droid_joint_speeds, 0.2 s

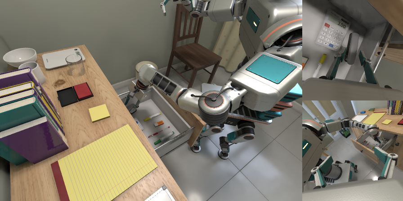R joints 80 26 -39 92 -96 107 -62, 529 -31 1085, -31 83 -47, 95 23 -22, 144. L joints 70 44 -74 86 -156 83 82, 704 356 668, 37 10 -92, 82 -50 27, 50. Torso joints 195. Camera 499 895 1347, 10 -67 -73, -97 -22 7

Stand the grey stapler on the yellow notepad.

[0.00, 0.00, 0.00, 0.01, 0.00, 0.00, 0.01, 0.00, -0.02, -0.14, -0.11, -0.33, 0.09, -0.28, 0.05, 0.65, 0.000]
